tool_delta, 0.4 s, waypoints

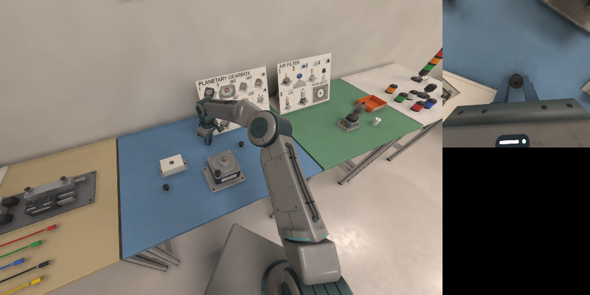R -67 661 599, 0 100 0, -58 1 -81, 26. Base. Head 26 50. Camera 690, 0 77 64, 100 0 0

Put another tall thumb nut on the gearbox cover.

R536509451501500424475 B500500500
